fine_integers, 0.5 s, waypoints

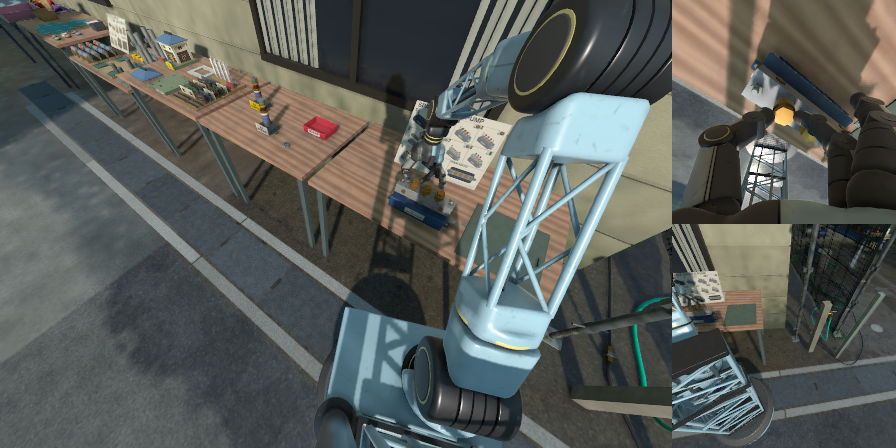R 740 57 987, 0 1 -100, 19 -98 -1, 25, tips 0 -25 176, 30 94 176, 0 23 178, -30 95 176. Base. Camera 10 220 1625, 56 13 -82, 23 -97 0
74007,5653,98710,-31213,-3017,69,2455,0,-2497,17588,3034,9431,17610,0,2288,17838,-3034,9456,17581,0,0,0

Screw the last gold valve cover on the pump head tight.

74029,5643,98593,-31220,-3107,78,3696,0,-3195,17595,3034,11356,16516,0,2848,17808,-3034,11685,16283,-2,0,-2
